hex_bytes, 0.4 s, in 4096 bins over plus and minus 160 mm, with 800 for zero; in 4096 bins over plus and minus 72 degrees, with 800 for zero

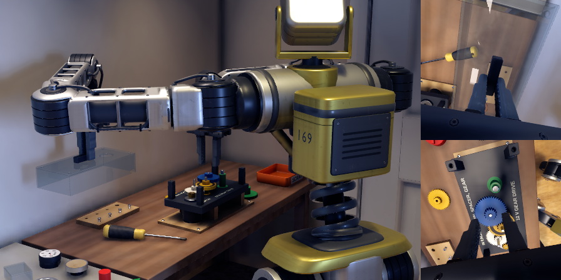R -4 457 1653, 0 100 0, 84 0 -55, 34. L -294 396 1490, 0 100 0, -84 0 55, 13. Base. Camera 600, 0 24 97, 100 0 0

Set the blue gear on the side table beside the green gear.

7FA7EE982800800800B17800800800800800800FFF800800800
